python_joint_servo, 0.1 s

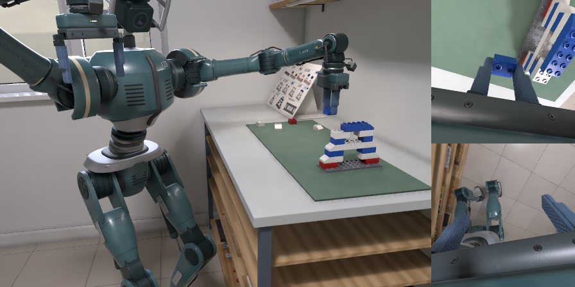R joints -7 129 42 111 -42 100 -137, 315 -273 1194, 0 0 -100, 0 -100 0, 110. L joints 97 56 -83 71 -91 104 74, 523 423 1019, -1 1 -100, 86 -52 -1, 31. Torso joints 358. Base. Camera 1011 -619 1266, -67 68 -31, 72 69 -4
right.servo_j([-0.124, 2.251, 0.731, 1.933, -0.730, 1.745, -2.395])
right.gripper.move(0.110)
left.servo_j([1.685, 0.980, -1.441, 1.236, -1.595, 1.816, 1.284])
left.gripper.move(0.031)
torso.move(0.358)
base.move(0.000, 0.000, 0.000)

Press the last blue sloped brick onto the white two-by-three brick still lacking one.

left.servo_j([1.683, 0.846, -1.438, 1.148, -1.604, 1.805, 1.295])
left.gripper.move(0.000)
